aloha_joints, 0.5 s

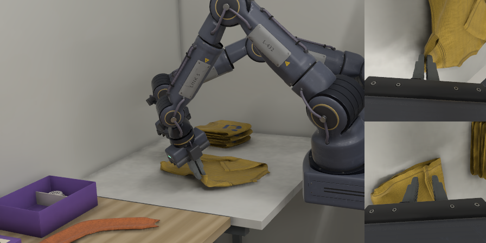R joints -30 81 -17 39 -27 79 49, 624 -30 840, 5 -44 -90, -27 -87 41, 27. L joints -11 46 -29 100 34 50 -67, 450 173 826, -10 -44 -89, -50 -75 43, 4. Torso joints 500. Base. Camera -308 1589 1362, 48 -85 -23, -87 -48 -5
[-0.190, 0.808, -0.510, 1.752, 0.600, 0.879, -1.176, 0.03, -0.518, 1.420, -0.290, 0.685, -0.464, 1.387, 0.847, 0.24, 0.500, 0.000, 0.000, 0.000]

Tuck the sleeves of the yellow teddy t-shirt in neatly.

[-0.190, 0.808, -0.510, 1.752, 0.600, 0.879, -1.176, 0.05, -0.533, 1.258, -0.255, 0.934, -0.392, 1.251, 0.972, 0.28, 0.500, 0.000, 0.000, 0.000]
